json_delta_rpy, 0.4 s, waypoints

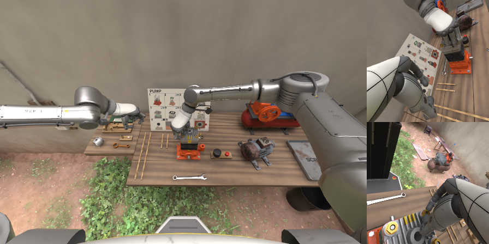R 531 7 218, 5 -6 -100, -66 74 -8, 1, tips 18 38 122, 18 64 124, 7 47 75, -11 43 67. L 549 235 278, 0 0 -100, -61 79 0, 13, tips 16 -30 122, 18 -72 123, 7 -47 80, -11 -43 71. Base. Head 0 49. Camera 135 2 781, 66 0 -75, 0 -100 0

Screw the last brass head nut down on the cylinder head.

{"right": {"position": {"x": -0.9, "y": -1.7, "z": -1.3}, "rotation": {"roll": 3.1, "pitch": -1.0, "yaw": -43.9}, "grip": 0.00, "thumb": {"thumb_x": 0.6, "thumb_y": 12.8, "thumb_z": -4.6}, "index": {"index_x": 2.6, "index_y": -15.0, "index_z": -7.8}, "middle": {"middle_x": 0.0, "middle_y": 0.0, "middle_z": -4.9}, "ring": {"ring_x": 0.0, "ring_y": 1.1, "ring_z": -5.0}}, "left": {"position": {"x": -0.1, "y": 0.1, "z": -0.2}, "rotation": {"roll": 0.1, "pitch": 0.0, "yaw": 0.0}, "thumb": {"thumb_x": -0.1, "thumb_y": 0.7, "thumb_z": 0.0}, "index": {"index_x": -0.4, "index_y": 0.3, "index_z": -0.1}, "middle": {"middle_x": -0.8, "middle_y": -0.3, "middle_z": 0.5}, "ring": {"ring_x": 0.0, "ring_y": 0.0, "ring_z": 0.1}}, "base": {"forward": -0.1, "left": -0.2, "turn_left": 0.0}}
